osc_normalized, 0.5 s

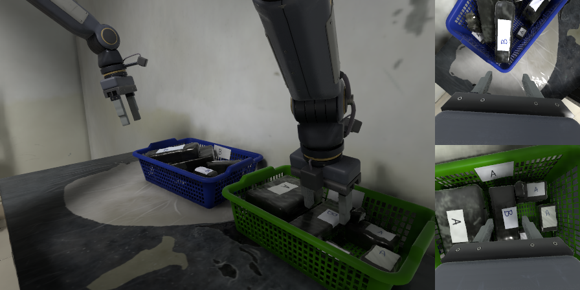R 670 -243 83, 31 -3 -95, -10 -100 0, 64. L 524 294 202, 19 -19 -96, -75 -66 -1, 67. Camera 210 -426 337, 65 71 -28, 74 -67 1

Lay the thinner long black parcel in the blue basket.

[0.000, 0.008, -0.086, 0.000, 0.000, 0.000, 0.11, -0.005, 0.006, 0.006, 0.002, 0.006, -0.001, -0.22]
